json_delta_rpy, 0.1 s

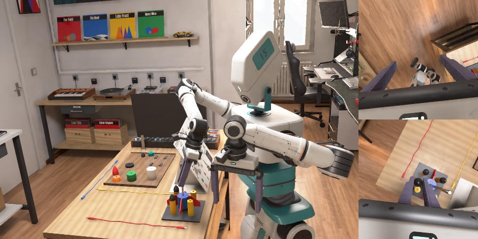R 438 0 181, 33 -7 -94, -20 -98 1, 25. L 365 393 282, 0 0 -100, 70 -71 0, 128. Base. Camera 780 1282 890, -25 -92 -31, -96 29 -7

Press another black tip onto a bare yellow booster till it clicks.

{"right": {"position": {"x": -10.6, "y": -1.6, "z": -17.8}, "rotation": {"roll": 0.3, "pitch": -0.1, "yaw": -1.0}, "grip": 0.00}}
